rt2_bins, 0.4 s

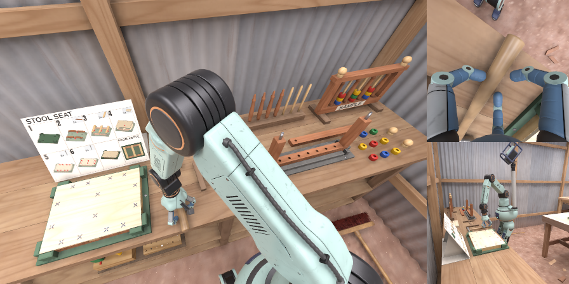R 325 249 801, -14 -1 -99, -5 100 0, 45, tips 0 -31 133, 27 15 132, -26 15 133. Base. Head -16 51. Camera 43 189 1555, 61 -18 -78, -28 -96 0

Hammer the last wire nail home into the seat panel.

0 128 128 124 128 128 128 172 128 128 128 128 128 128 128 128 128 128 128 128 128 128
